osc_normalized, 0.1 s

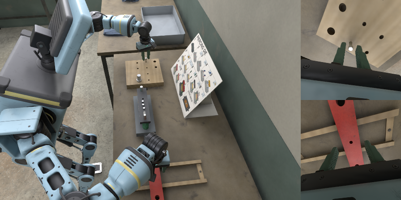R 496 -339 895, 0 0 -100, -100 0 0, 66. L 535 440 894, 0 -1 -100, -94 -34 0, 26. Base. Camera 446 -709 1757, 7 66 -75, 99 -11 -1

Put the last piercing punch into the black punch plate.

[0.000, 0.000, 0.000, 0.000, 0.000, 0.000, -0.20, 0.000, 0.000, 0.000, 0.000, 0.000, 0.000, 1.00, 0.000, 0.000, 0.000]
